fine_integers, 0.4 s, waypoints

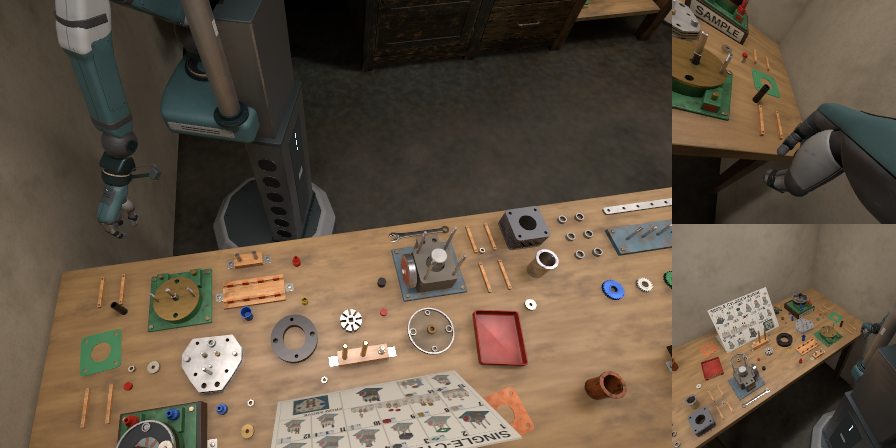R 171 466 93, 1 7 -100, 26 96 7, 13, tips 15 27 124, 15 66 126, 6 43 74. Base. Camera -467 863 1014, 10 -48 -87, -98 -19 -1
17057,46578,9282,4126,31087,1159,1271,1498,2698,12447,1505,6600,12565,599,4338,7400,0,0,0

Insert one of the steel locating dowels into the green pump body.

16830,46564,9346,4116,31046,1165,1268,1501,2683,12450,1478,6597,12564,585,4345,7419,-8240,4,6
